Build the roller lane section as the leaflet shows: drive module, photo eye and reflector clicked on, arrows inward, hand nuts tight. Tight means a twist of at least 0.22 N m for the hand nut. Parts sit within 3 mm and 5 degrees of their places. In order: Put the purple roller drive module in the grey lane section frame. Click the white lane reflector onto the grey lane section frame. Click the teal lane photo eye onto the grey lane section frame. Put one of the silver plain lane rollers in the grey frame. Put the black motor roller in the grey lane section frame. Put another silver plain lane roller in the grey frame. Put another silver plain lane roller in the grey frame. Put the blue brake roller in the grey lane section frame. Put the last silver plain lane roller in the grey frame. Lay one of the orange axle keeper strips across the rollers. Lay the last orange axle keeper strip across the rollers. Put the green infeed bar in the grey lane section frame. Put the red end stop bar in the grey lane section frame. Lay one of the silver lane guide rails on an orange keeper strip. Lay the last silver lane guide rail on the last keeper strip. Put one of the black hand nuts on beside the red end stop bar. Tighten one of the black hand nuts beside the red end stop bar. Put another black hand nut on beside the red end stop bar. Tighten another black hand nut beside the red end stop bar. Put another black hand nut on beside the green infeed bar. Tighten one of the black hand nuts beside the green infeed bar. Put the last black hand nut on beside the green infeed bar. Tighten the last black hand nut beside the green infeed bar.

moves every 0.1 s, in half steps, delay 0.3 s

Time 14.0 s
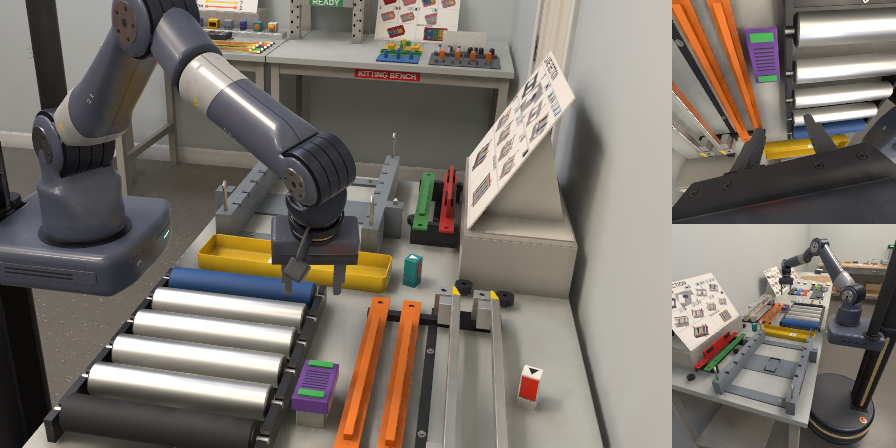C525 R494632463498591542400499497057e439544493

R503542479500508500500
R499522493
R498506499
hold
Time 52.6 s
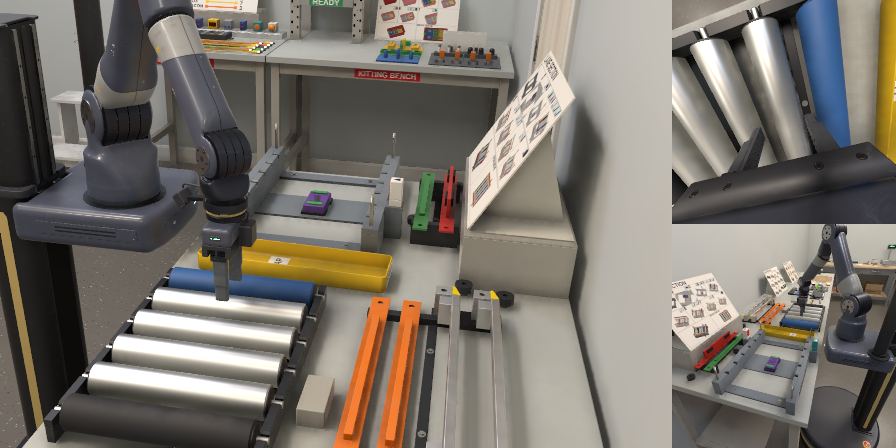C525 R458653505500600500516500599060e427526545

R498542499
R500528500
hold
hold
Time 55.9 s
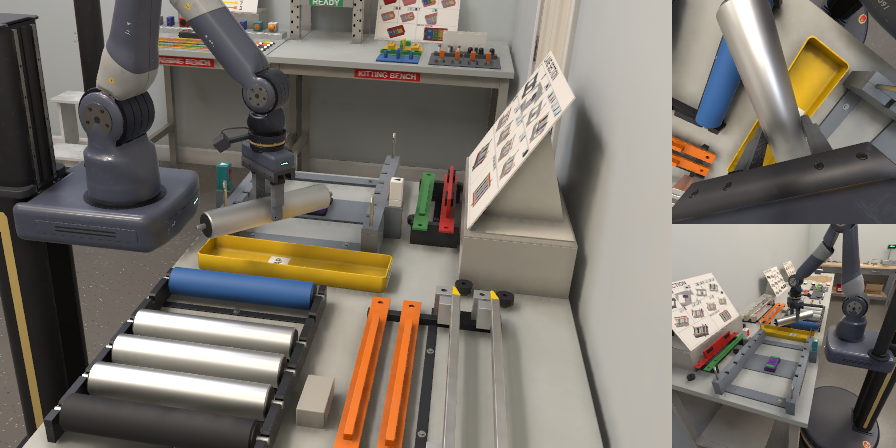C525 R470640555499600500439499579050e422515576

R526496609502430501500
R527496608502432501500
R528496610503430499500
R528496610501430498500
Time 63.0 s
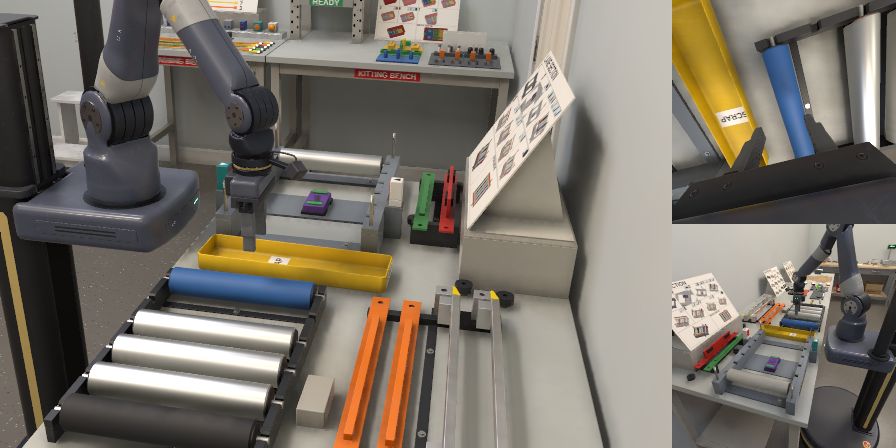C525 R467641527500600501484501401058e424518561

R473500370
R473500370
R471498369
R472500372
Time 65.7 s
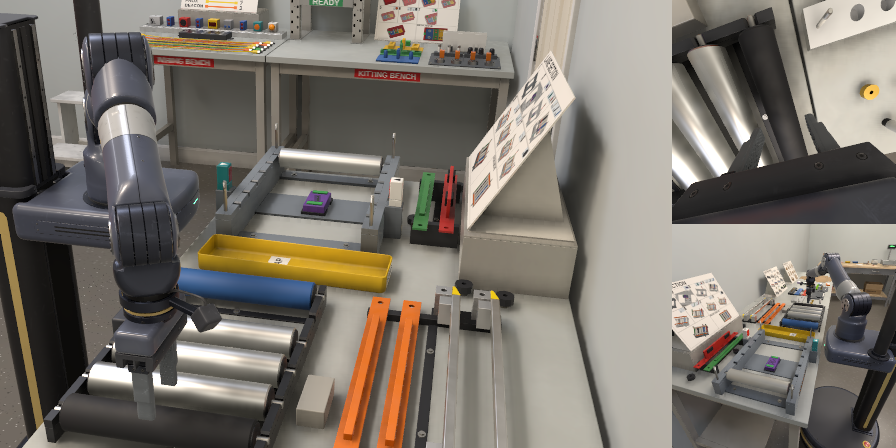C525 R446654433499600500484500401061e421562507

R499536502
R500520500
hold
hold
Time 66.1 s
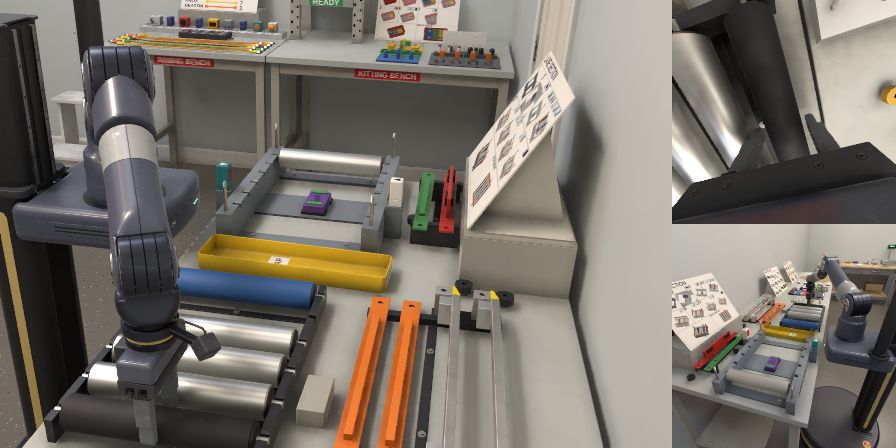C525 R446663434500600500484500401061e421566505

hold
R499498502500500500460
R499498502500500500460
R499498502500500500460
R499498502500500500460
R499498502500500500490
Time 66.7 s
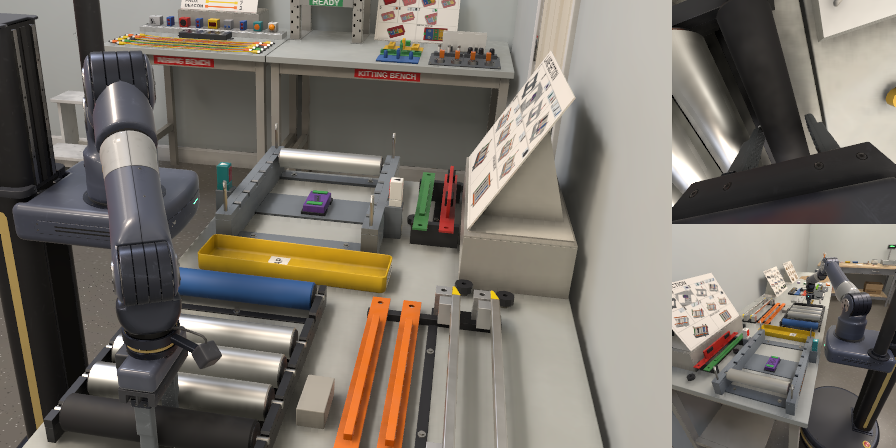C525 R446666433500600500484500401061e422568505

R499498502500500500490
R501484503500500500490
R500460504
R502424510
R505396522
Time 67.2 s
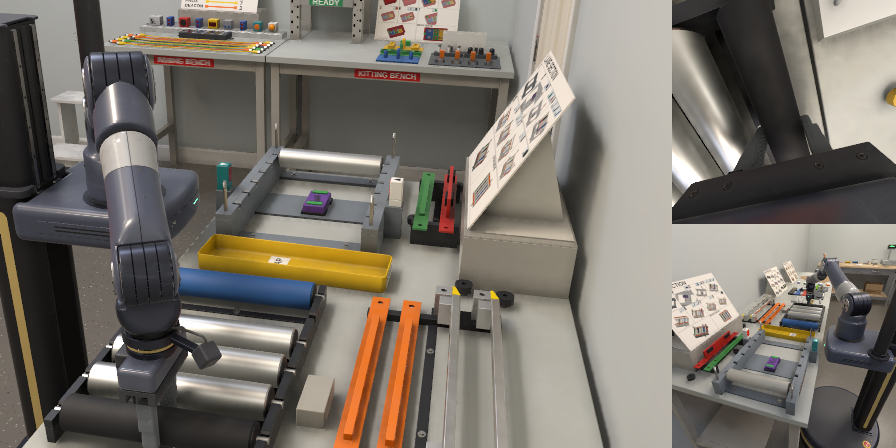C525 R446666433500600501484501401050e422568505

R509386546
R516392574
R522412599
R526438614
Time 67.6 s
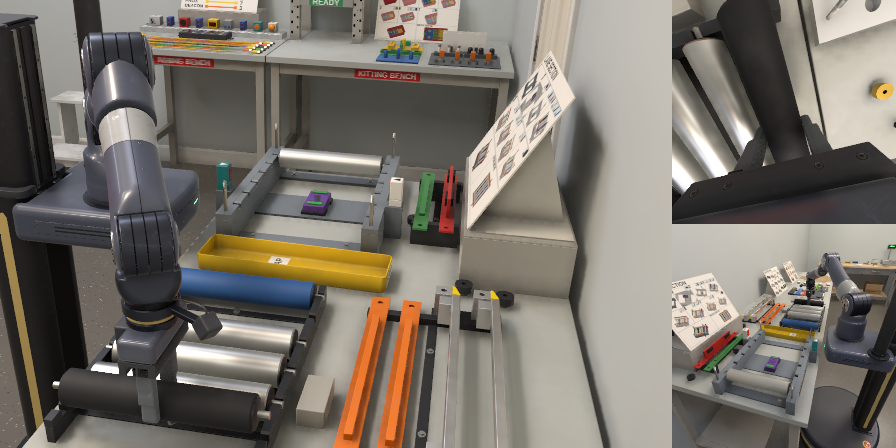C525 R446654436500600501484501401050e421559509

R527460621500500500500
R527472625
R527480630
R528484628
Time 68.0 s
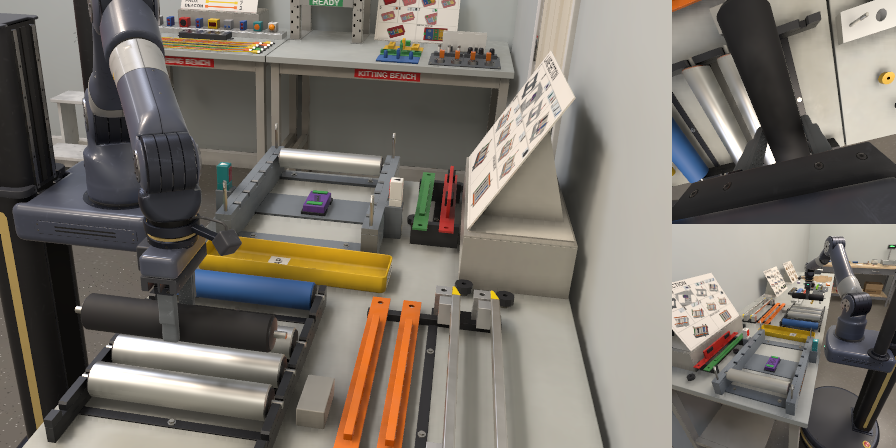C525 R451637455500600500483500401050e421539524

R527484630
R526484627
R528484628
R530484629
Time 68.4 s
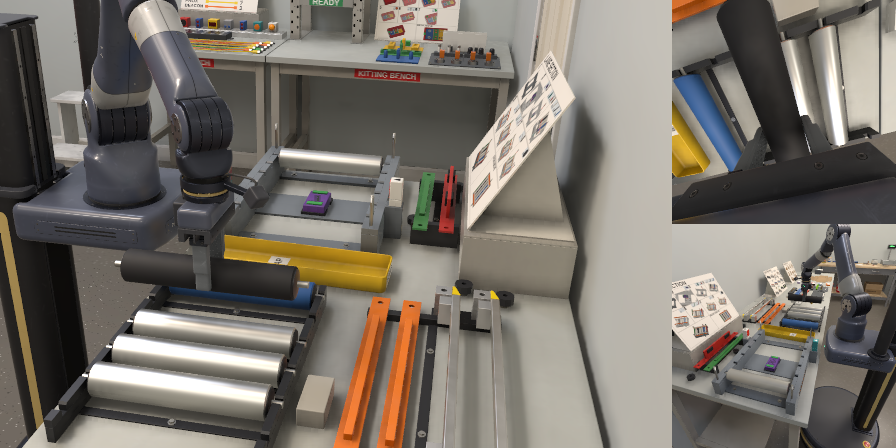C525 R456633478500600500483500401050e421525542

R530486629
R526486627
R527484625
R527486625
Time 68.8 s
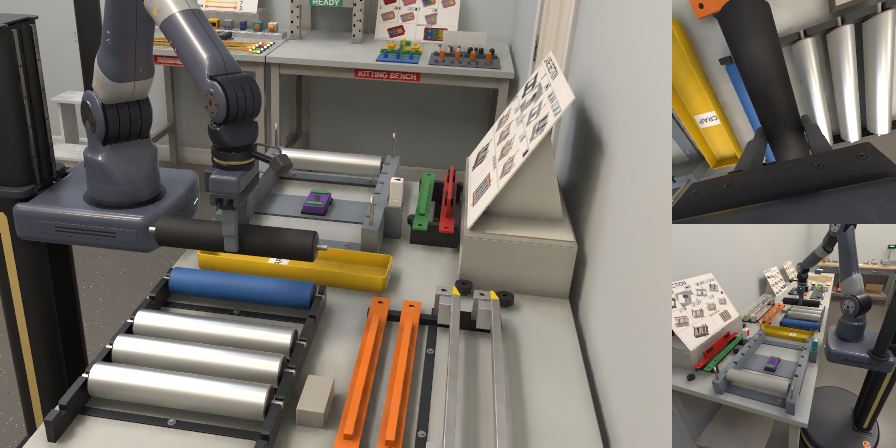C525 R463631509500600500483499401049e420518558

R529486626
R529486626
R529486626
R528486628
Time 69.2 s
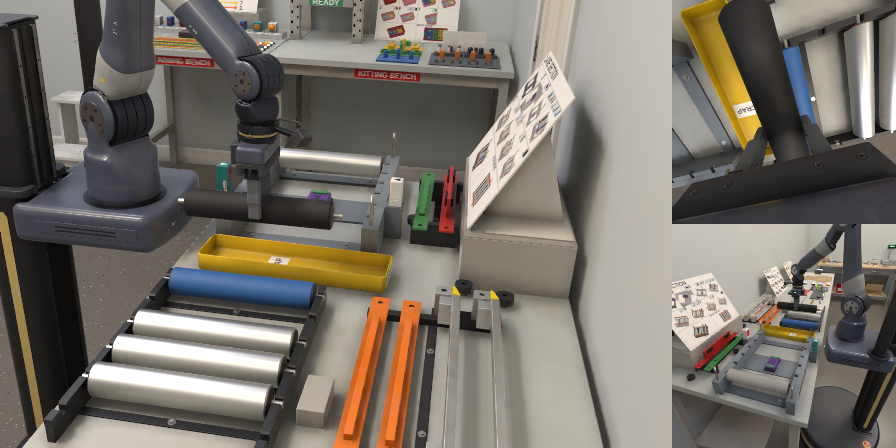C525 R469630533499600499483499401050e417514571

R529486626
R529486626
R531486627
R529486626
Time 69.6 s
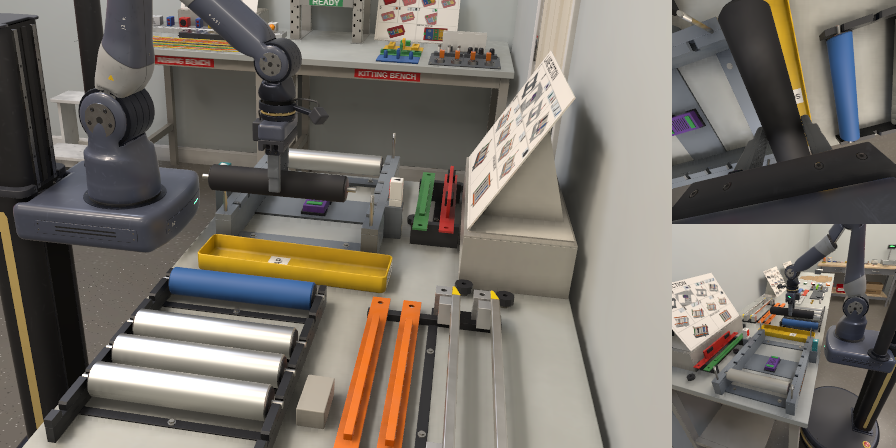C525 R475628564499600499483499401050e415512580

R531486627
R529486626
R530486625
R530486625
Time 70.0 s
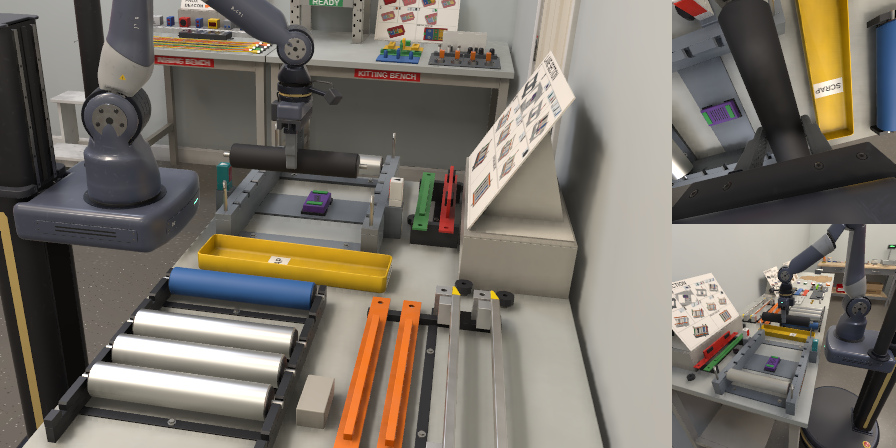C525 R481627588499600499483499401050e417513587

R529490626
R530496629
R530512625
R527532617
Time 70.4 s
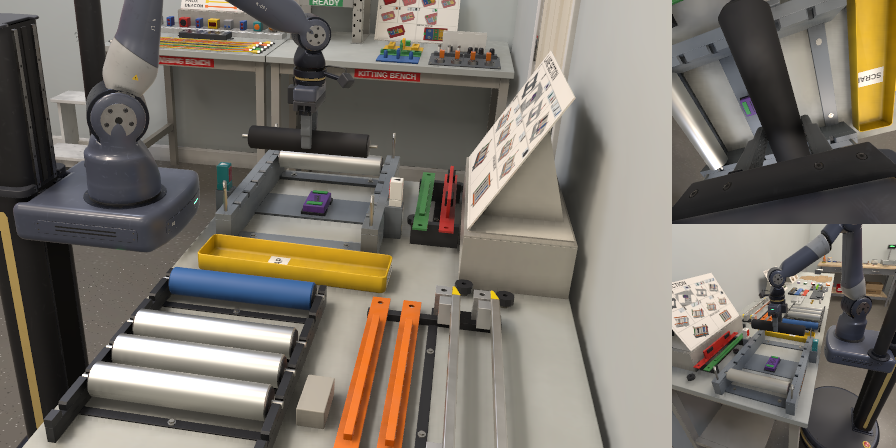C525 R488625618499600499483498401050e424515596

R522552599
R517570572
R511570543
R506560520
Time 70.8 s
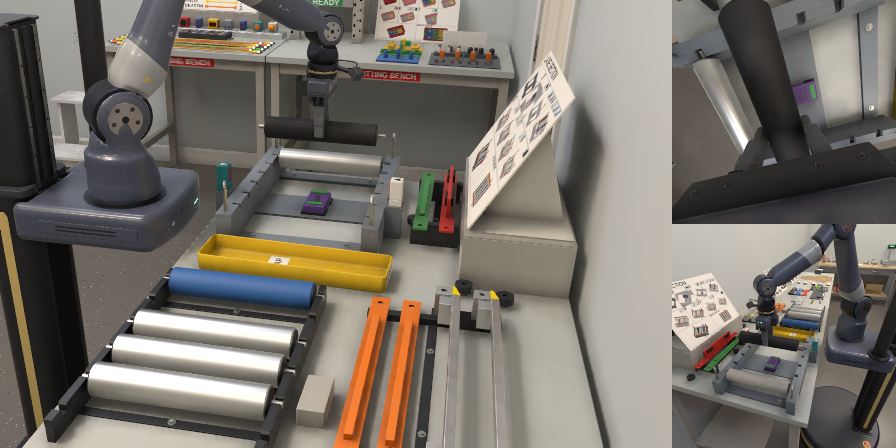C525 R494629645499600498483498401050e434522609

R502536505
hold
R499496497
hold
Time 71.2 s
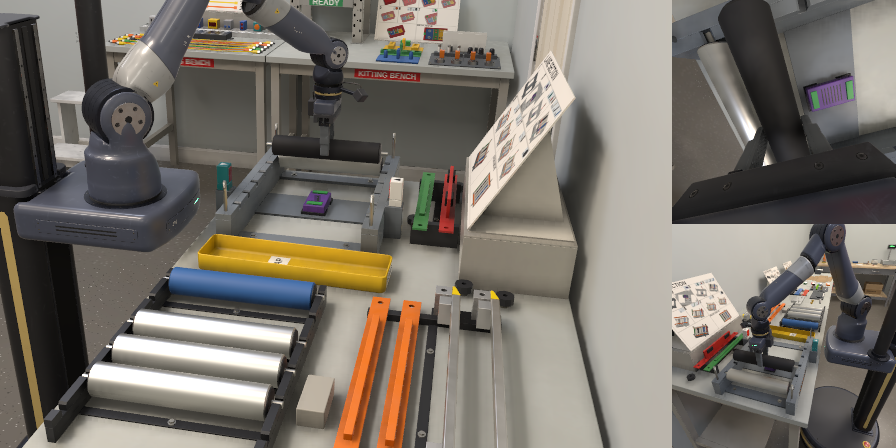C525 R496645656500600499483499401050e443531619

hold
R498492499
hold
R497492496
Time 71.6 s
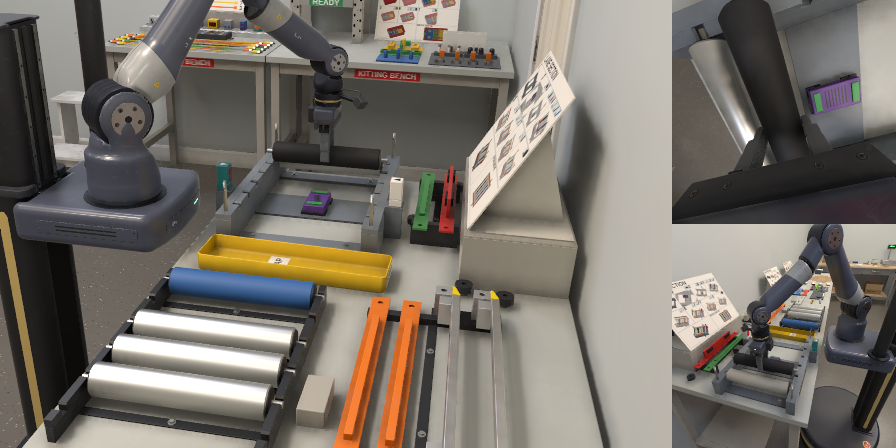C525 R497647656500600499484499401050e444533620

hold
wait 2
R496502498502502501500
R495514497
R495524497499500502500
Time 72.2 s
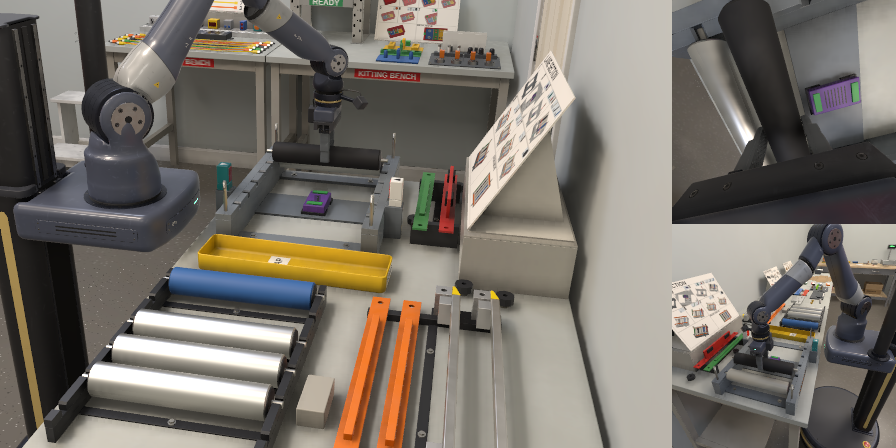C525 R496647656500600499484499401050e444532620

R496524498
R498520499
R496516498
R498506499
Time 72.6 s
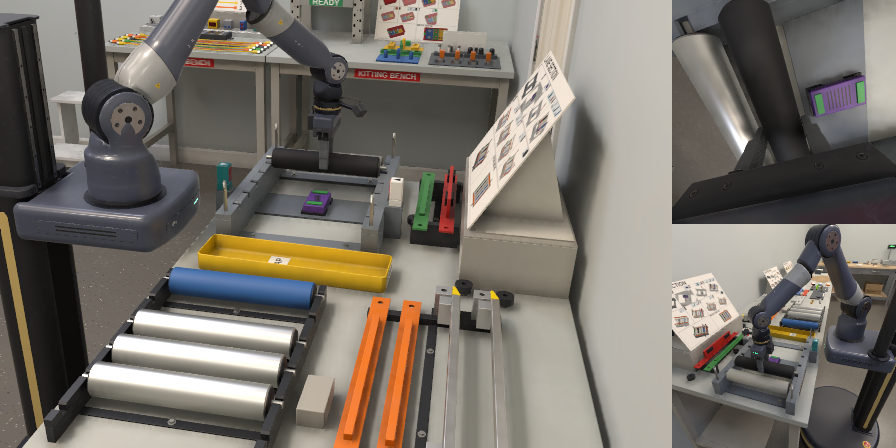C525 R496652656499600499483499401050e446534621

hold
hold
R496498498502500501510
R496498498500500500508
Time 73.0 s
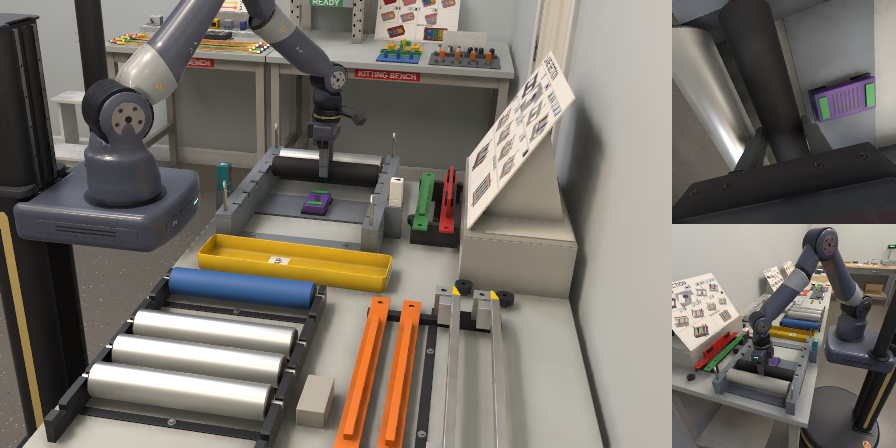C525 R496657656499600499483499401050e448537622

hold
hold
R499496497
R498476495
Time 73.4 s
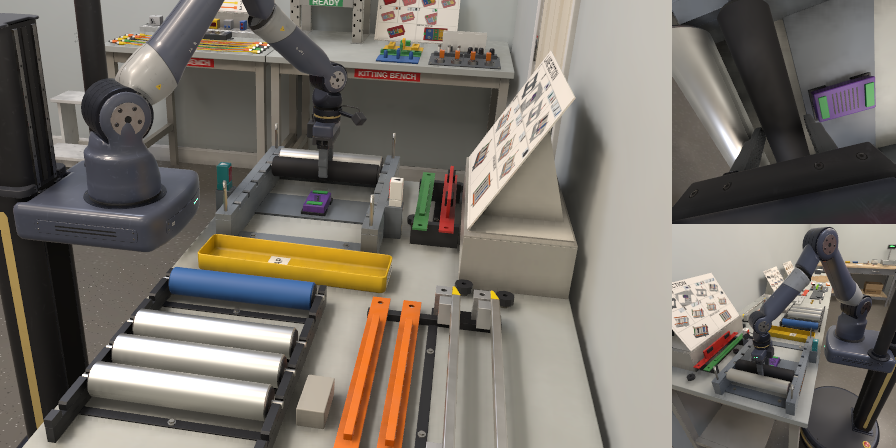C525 R496657656499600499483499401058e448537622

R496452485
R489438462
R483438437
R478452415
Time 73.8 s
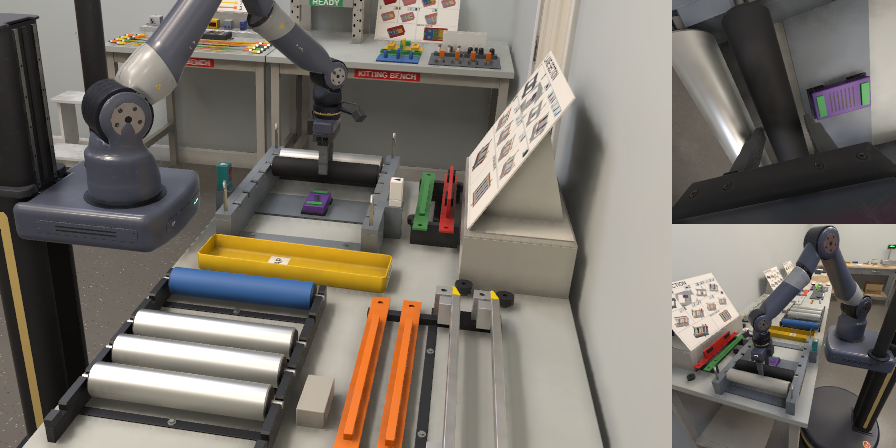C525 R496653655499600499483499401058e447536622

R475468402
R474482395
R474490395
R473496392
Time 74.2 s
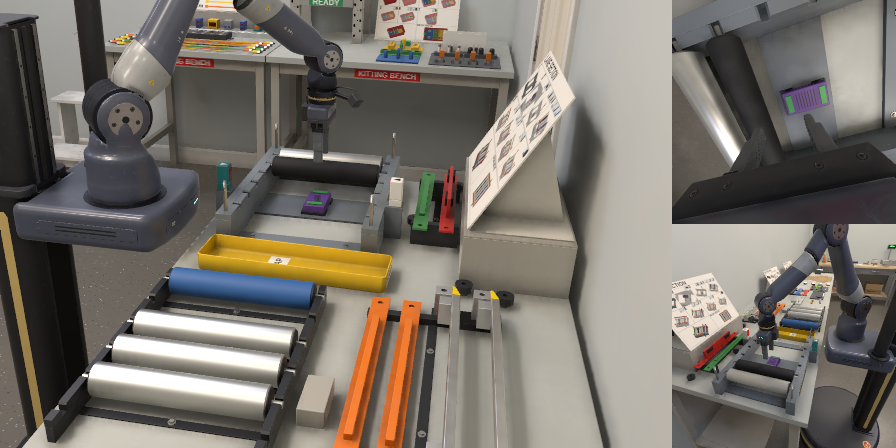C525 R492642641499600499483499401058e440526612

R474500395
R474502395
R474502395
R474502395
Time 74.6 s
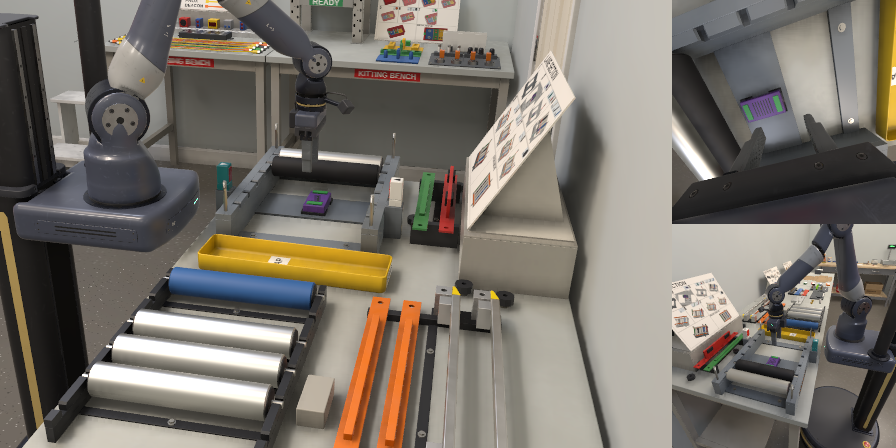C525 R487640618499600500483499401058e433520600

R475502393
R475502393
R475502393
R473502392
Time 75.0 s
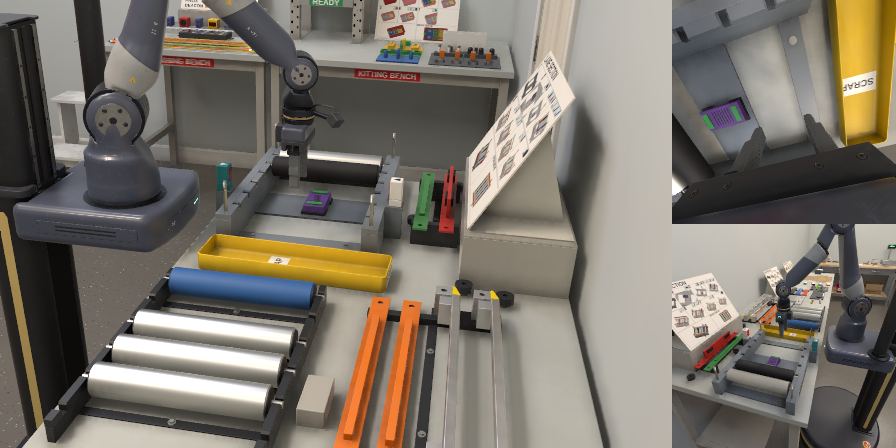C525 R481641596499600500483500401058e429517590

R475502393498500499500
R473502392
R473502392
R475502393
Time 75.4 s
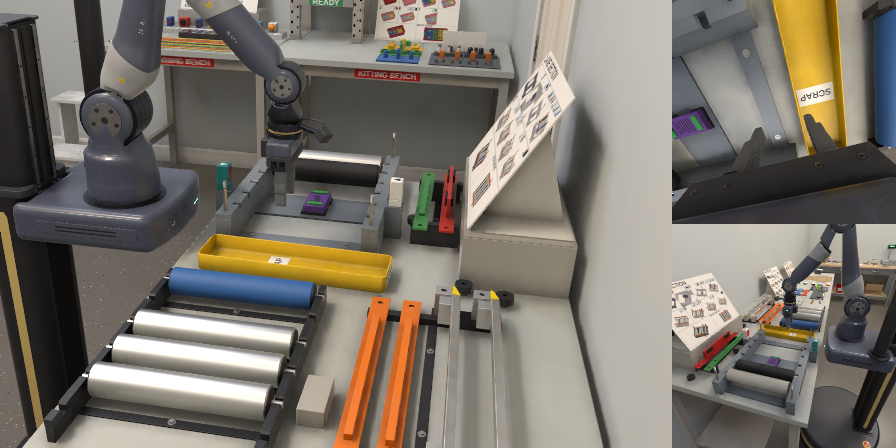C525 R476641573499600500483500401058e426515582

R477504394
R474504391
R473502392
R475502393
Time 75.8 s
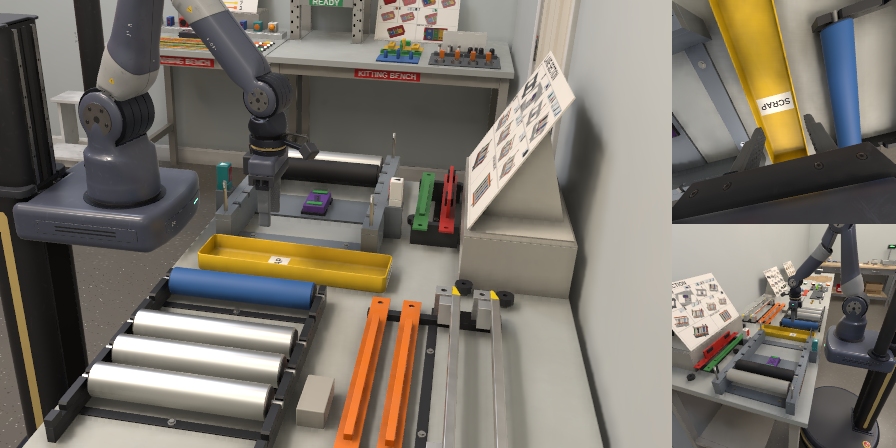C525 R470642551499600500483500401058e424516573

R477504394
R475504393
R475504393
R475508393
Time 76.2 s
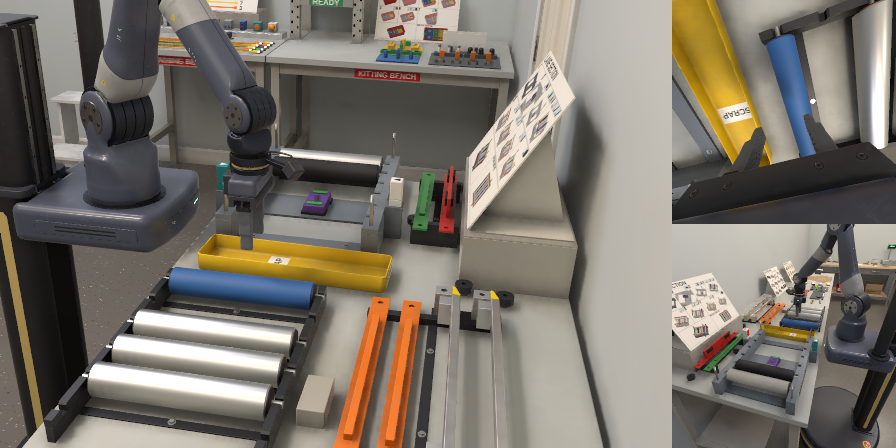C525 R465643528499600500483500401058e424518563

R476512396
R476518400
R479524413
R483532437
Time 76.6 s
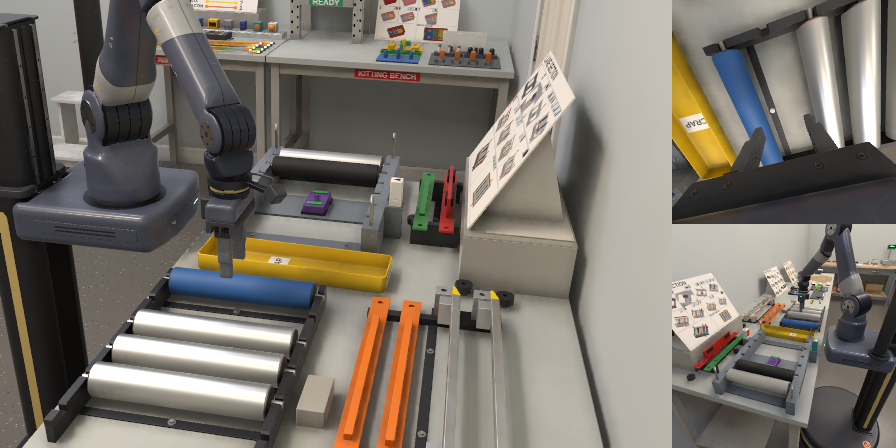C525 R460644508499600501483500401058e424522551

R491532463
R497520483
R498506495
hold
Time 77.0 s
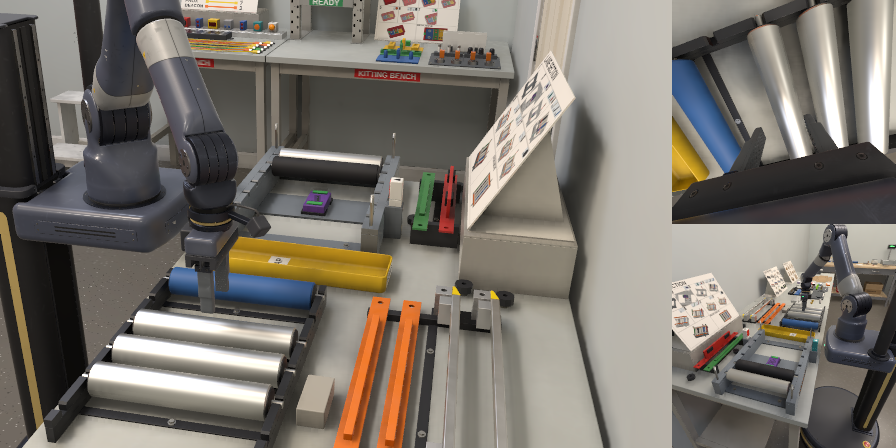C525 R455650489499600501483500401058e424529539

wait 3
R501500503
hold
R501500503
hold
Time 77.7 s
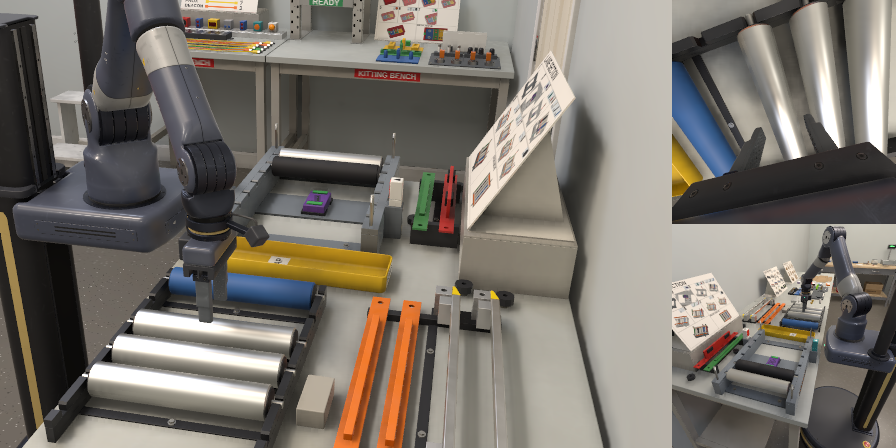C525 R455652487499600500483500401058e425530536

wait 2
R498514504500500500503
R497532505
R496544503
R497546501
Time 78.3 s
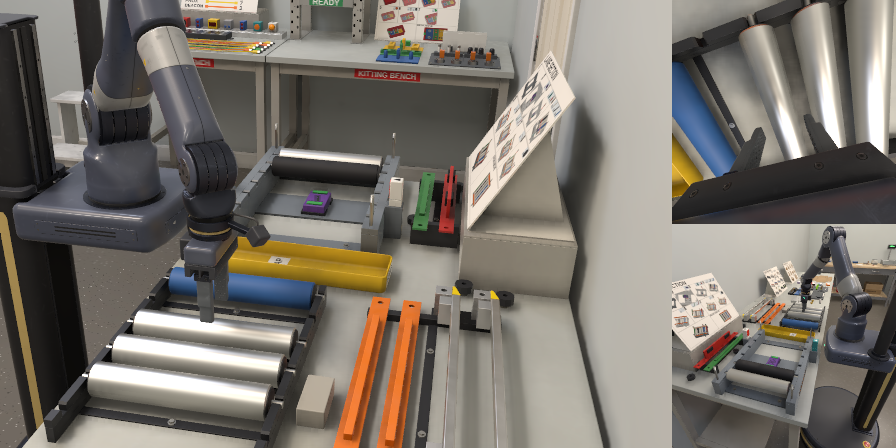C525 R455652488499600500483500401058e425531536

R499544502
R499534502
R500520500
hold
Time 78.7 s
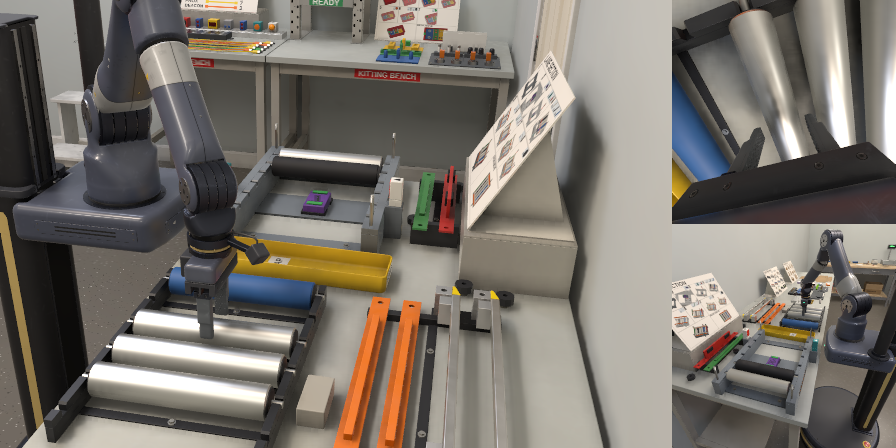C525 R455659488499600500483500401061e428535532

hold
hold
R499498502501500498460
R499498502501500498460
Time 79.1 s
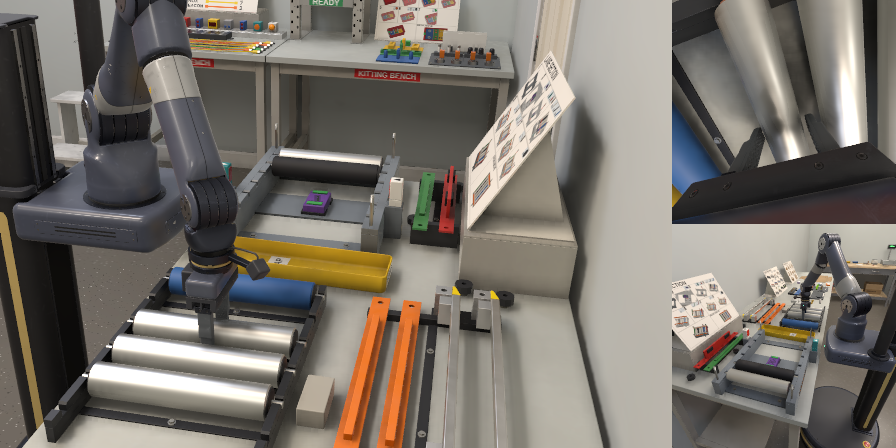C525 R455666488499600500483500401061e429538530

R497498501500500500460
R499498502500500500460
R499498502500500500490
R499498502500500500490
R499486502500500500490
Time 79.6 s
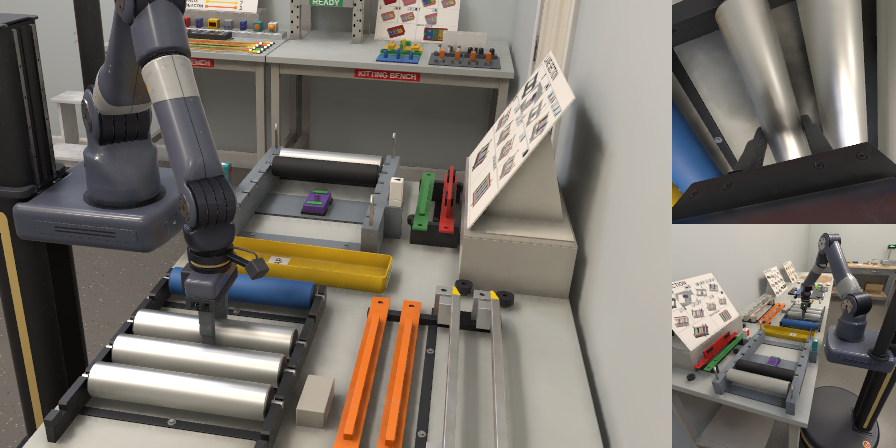C525 R455666488500600500483500401050e429537530

R499462502
R501430507
R504410520
R509400537
R515406558
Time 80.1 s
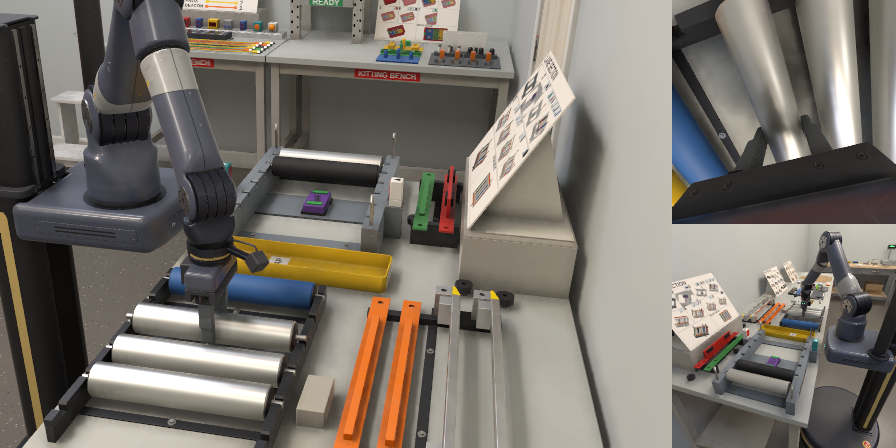C525 R455663488500600501483501401050e428536531

R520422576
R522442590
R525456598
R525468602
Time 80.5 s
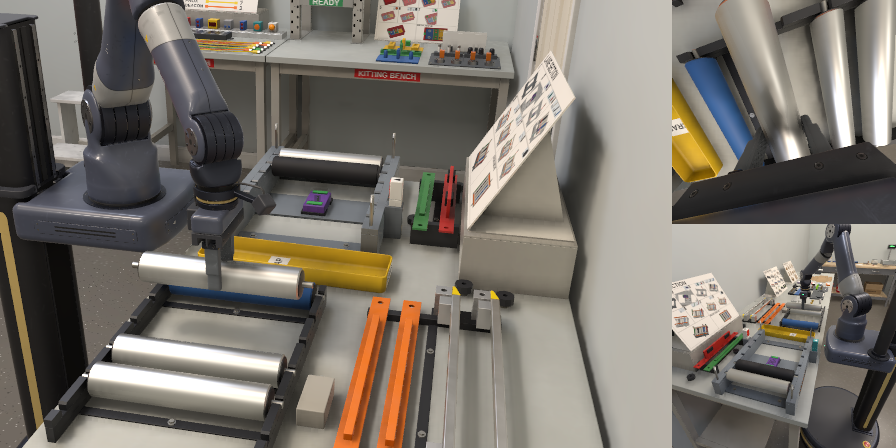C525 R458641498500600500483500401050e423524545

R525478607
R525484607
R527486608
R527486608
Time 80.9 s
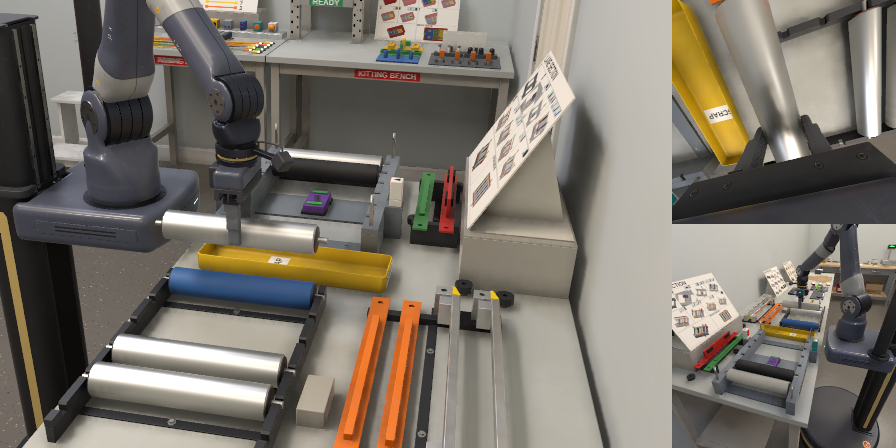C525 R462634516500600500483500401050e419517560

R527488608
R528488606
R527488608
R528486606
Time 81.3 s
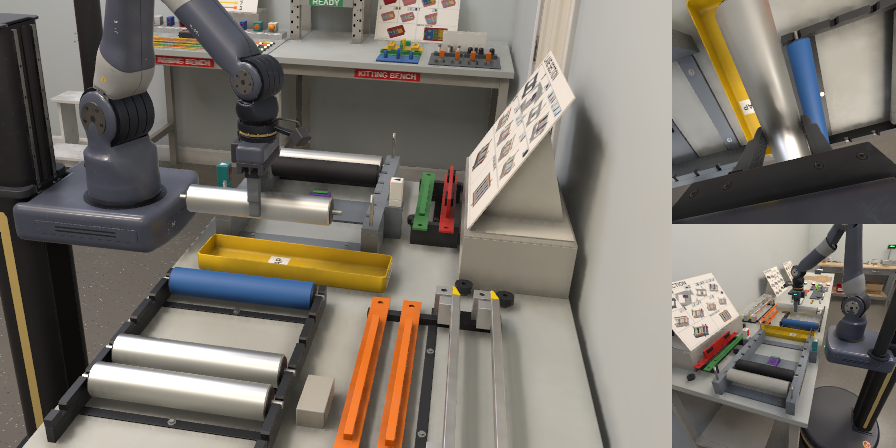C525 R469631542499600500483499401050e416514572

R526486605
R527486608
R527488608
R529488608
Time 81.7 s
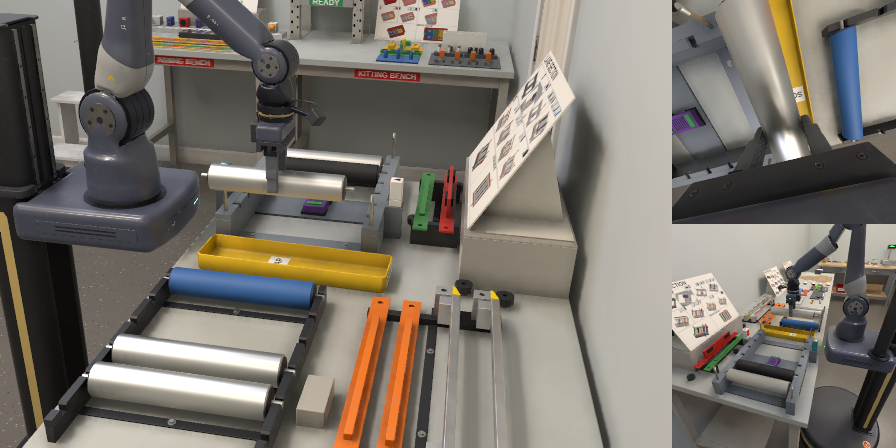C525 R474629565499600499483499401050e415512579

R528488606
R526488605
R528488606
R527488608
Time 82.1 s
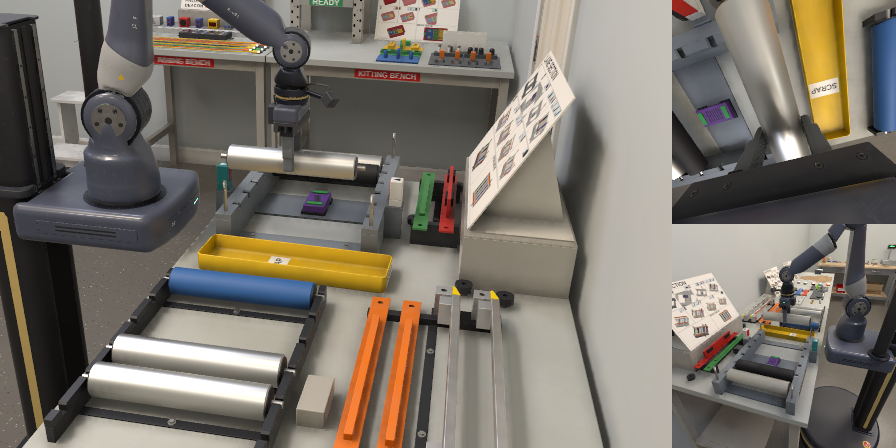C525 R480627585499600499483499401050e416512585

R529494608
R529502608502498501500
R526516605
R524532600
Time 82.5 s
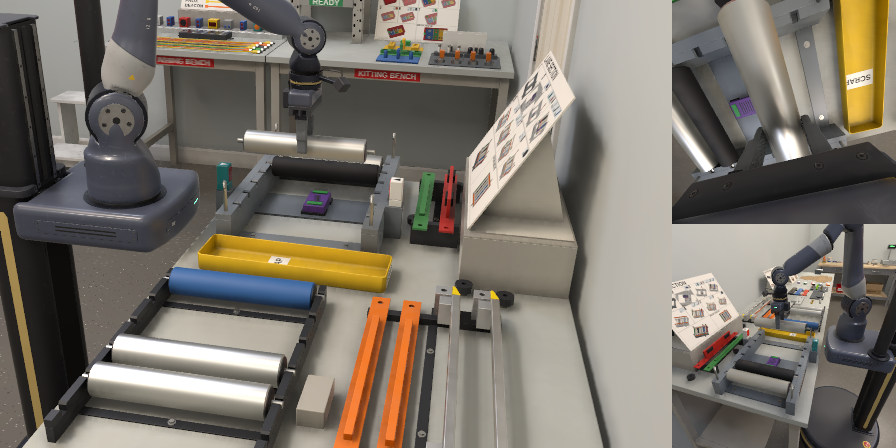C525 R486625611499600499483499401050e421514592

R521552583
R518568561
R511572538
R505562518
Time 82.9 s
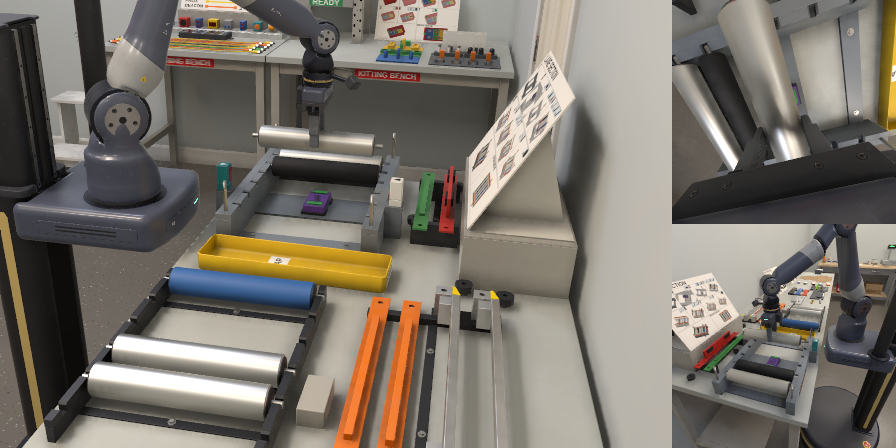C525 R491631633499600499484499401049e431519602

R500538504
R498514499
hold
hold
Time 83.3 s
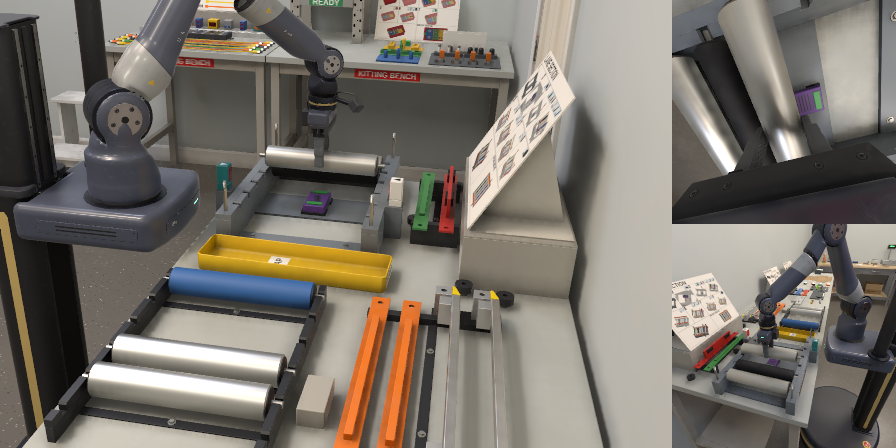C525 R493646640499600499484499401049e441526611

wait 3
R497494496
hold
hold
R499494497
hold
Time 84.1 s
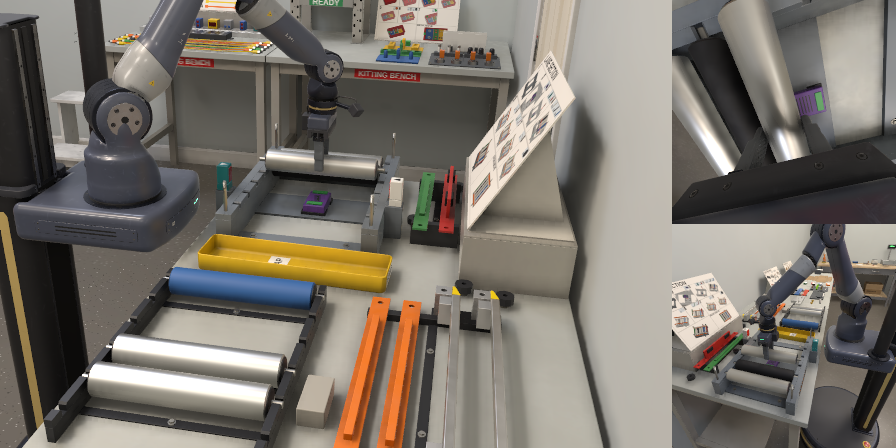C525 R493647640499600499484499401049e442527611

R499496497
R496506498498502499500
R494518499
R496524500
R498526499501500498500
R497526496
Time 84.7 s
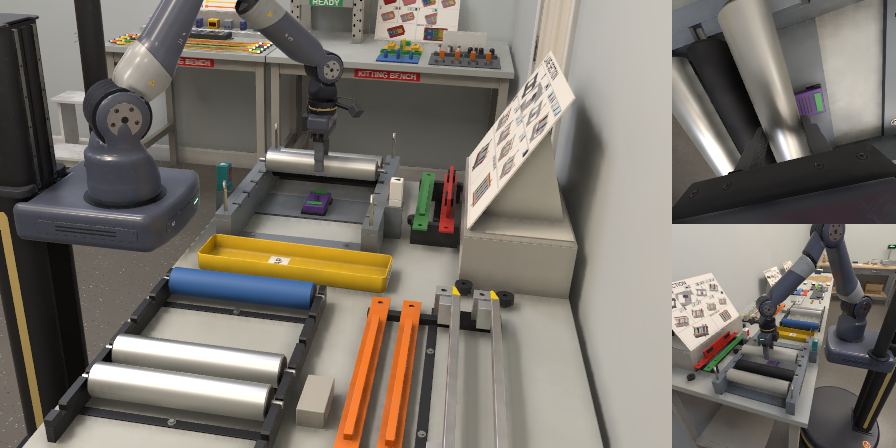C525 R493648639499600499483499401049e442528611

R496520498
R498508499
R498498499
hold
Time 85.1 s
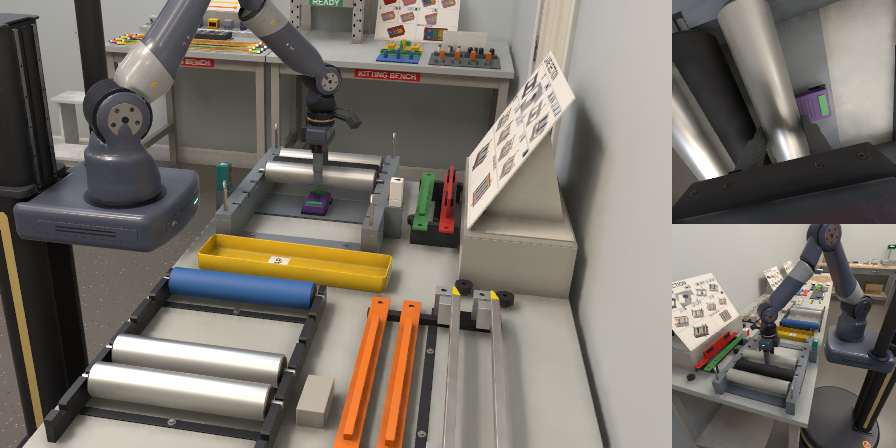C525 R493655640500600499483499402049e445531613

hold
R498502499500500500510
R498502499500500500508
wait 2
R498486495
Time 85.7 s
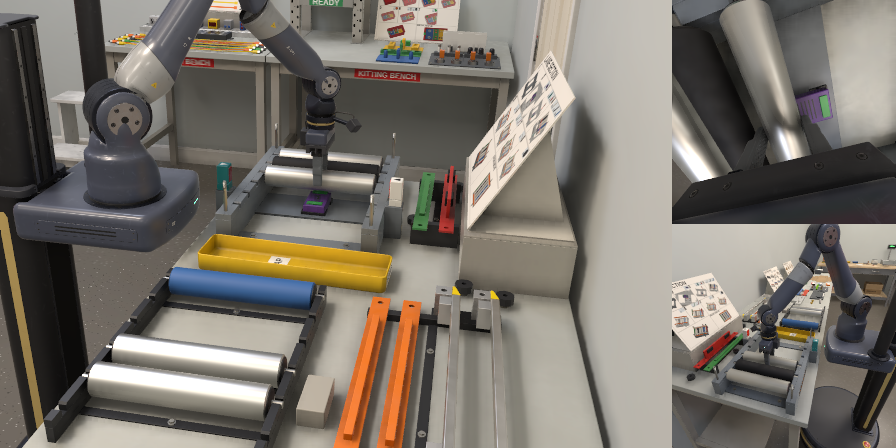C525 R493656640500600499483499402052e446531614

R498462490
R492444474
R486436449
R481444423
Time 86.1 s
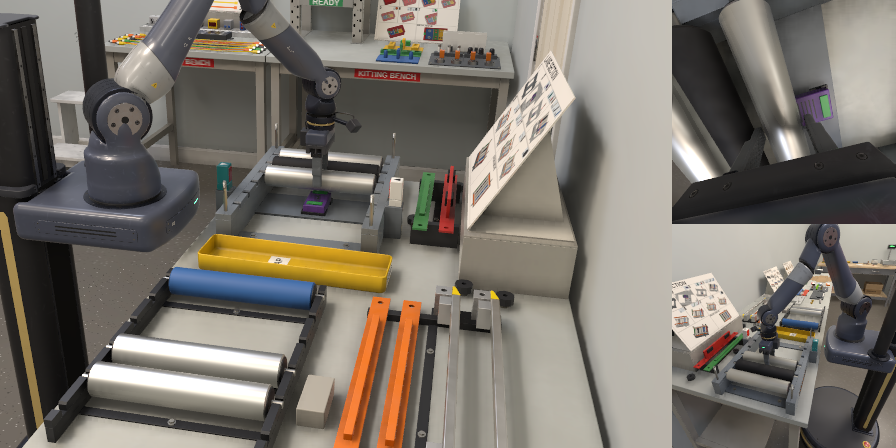C525 R493656640500600499483499402057e446531614

R476460405
R475476398
R474488395
R473496392
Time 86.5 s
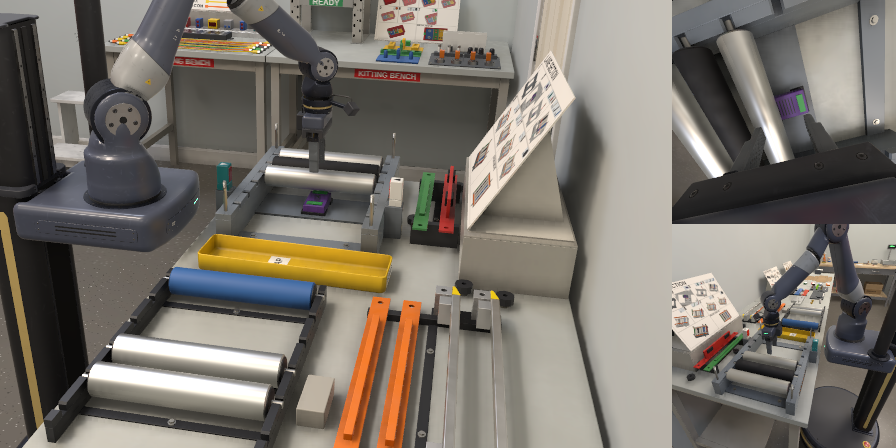C525 R490643629500600499483499402057e437523605

R474500391
R473502392
R473502392
R473502392
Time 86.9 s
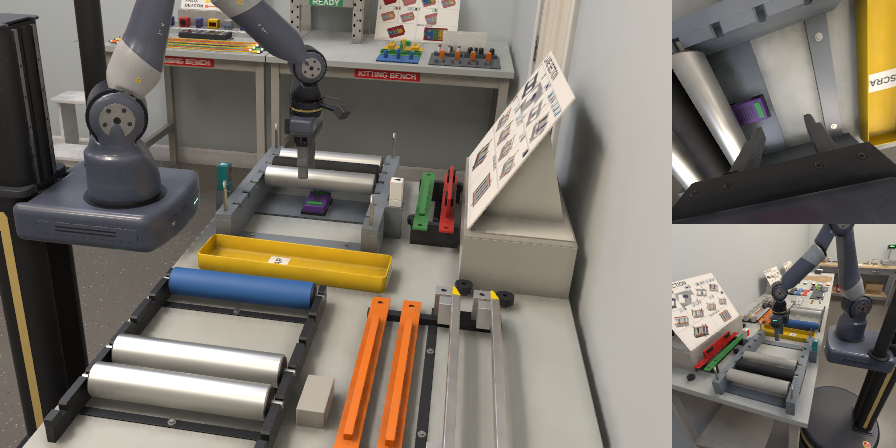C525 R486640610500600499483499401057e431518594

R475504393
R475504393
R474502391
R473502392
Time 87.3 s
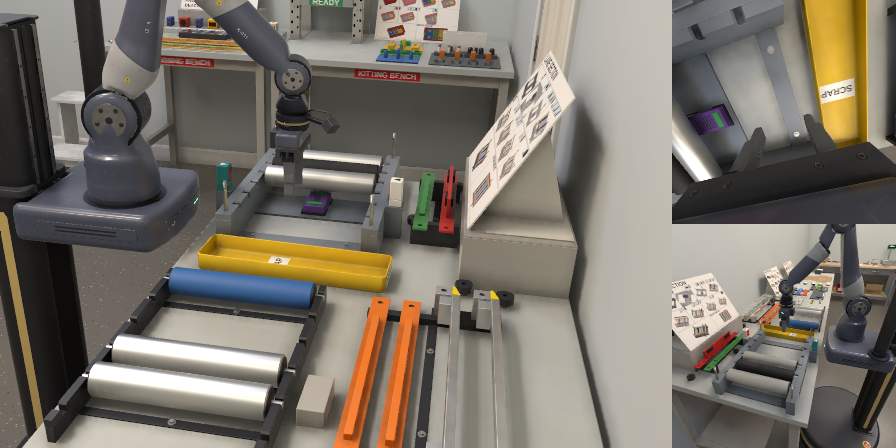C525 R479640585500600500483500401057e426516585

R473504392
R474504391
R475504393
R475504393
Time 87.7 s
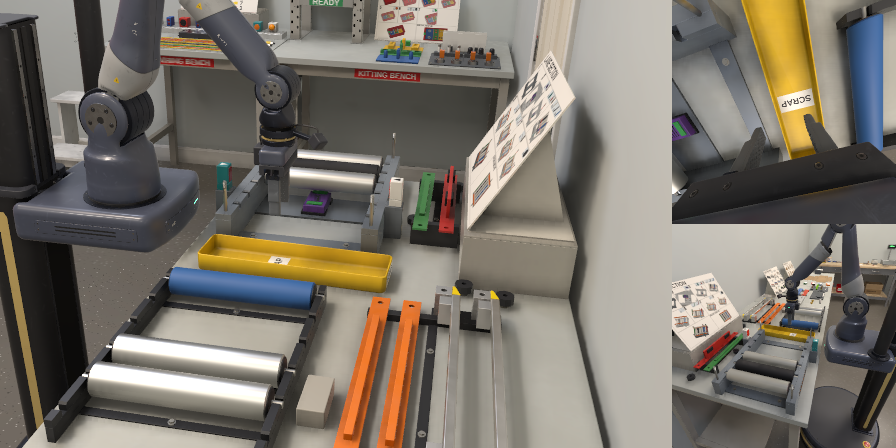C525 R474641562500600500483500401057e424515576

R475502393
R475502393
R473504392
R473504392
